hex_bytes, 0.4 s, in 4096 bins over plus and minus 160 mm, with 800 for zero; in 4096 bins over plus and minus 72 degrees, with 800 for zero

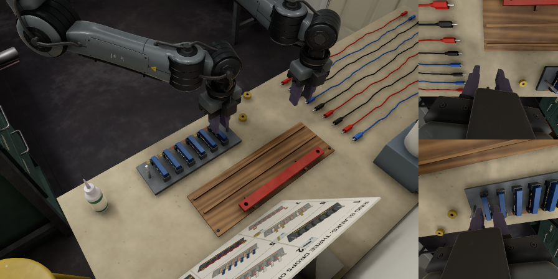R 26 633 528, 0 100 0, -80 0 -60, 22. L 251 610 609, 0 100 0, -90 0 -43, 34. Base. Camera 710, 0 80 60, 100 0 0

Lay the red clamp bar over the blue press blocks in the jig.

86CBCB6E2800800800C46A1A8B487A8017FAA96A3B800800800
